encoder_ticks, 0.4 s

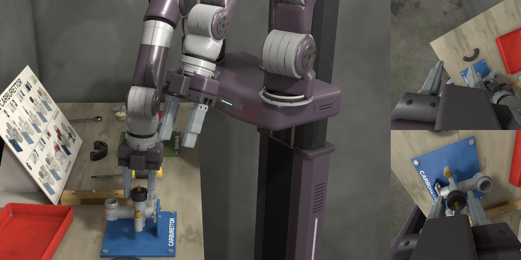R joints -42 54 13 74 -7 37 -5, 431 126 938, 5 -5 -100, 79 -61 7, 46. L joints 20 -4 31 107 1 22 0, 442 325 1153, 39 14 -91, 33 -94 0, 49. Torso joints 811. Base. Camera 935 1192 1583, -48 -79 -39, -85 52 0
1568,2667,2201,2895,1971,2472,1995,46,2271,1997,2405,3261,2054,2296,2043,49,811,0,0,2048

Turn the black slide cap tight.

1575,2675,2195,2889,1995,2480,1390,46,2271,1997,2405,3261,2054,2295,2043,49,811,0,0,2048
